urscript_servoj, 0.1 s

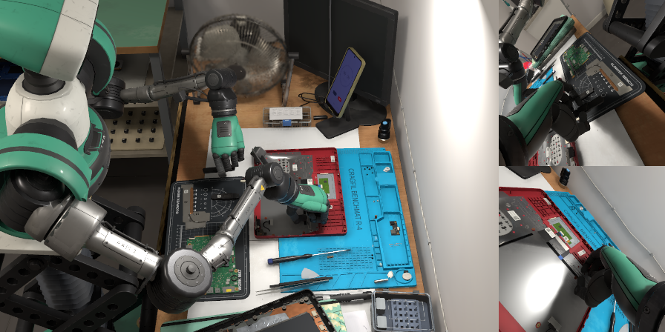R joints 63 20 -78 88 27 -64 56, 545 38 8, 1 1 -100, 96 29 1, 1, tips 18 35 106, 18 59 108, 7 44 74, -10 40 66, -21 39 60. L joints 4 32 -2 123 68 -95 -63, 353 185 46, 4 2 -100, 0 100 2, 6, tips 17 -32 106, 18 -61 108, 7 -45 63, -10 -43 56, -22 -42 51. Torso joints 225. Base. Camera 446 -1099 1246, -2 73 -68, 100 -3 -6
servoj([1.0985, 0.3464, -1.3582, 1.5295, 0.4692, -1.1127, 0.9792]) # right
rq_move(252) # right
set_thumb([0.018, 0.035, 0.106]) # right
set_index([0.018, 0.059, 0.108]) # right
set_middle([0.007, 0.044, 0.074]) # right
set_ring([-0.010, 0.040, 0.066]) # right
set_little([-0.021, 0.039, 0.060]) # right
servoj([0.0662, 0.5642, -0.0368, 2.1483, 1.1798, -1.6666, -1.0950]) # left
rq_move(240) # left
set_thumb([0.017, -0.032, 0.106]) # left
set_index([0.018, -0.061, 0.108]) # left
set_middle([0.007, -0.045, 0.063]) # left
set_ring([-0.010, -0.043, 0.056]) # left
set_little([-0.022, -0.042, 0.051]) # left
set_torso([0.225])
set_base([0.000, 0.000, 0.0000])

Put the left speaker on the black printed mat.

servoj([1.0961, 0.3421, -1.3617, 1.5177, 0.4733, -1.1109, 0.9752]) # right
rq_move(250) # right
set_thumb([0.017, 0.035, 0.106]) # right
set_index([0.018, 0.060, 0.110]) # right
servoj([0.0207, 0.5614, -0.0410, 2.1514, 1.1595, -1.6349, -1.1131]) # left
rq_move(255) # left
set_thumb([0.017, -0.037, 0.104]) # left
set_index([0.019, -0.055, 0.105]) # left
set_base([0.000, 0.000, 0.0001])
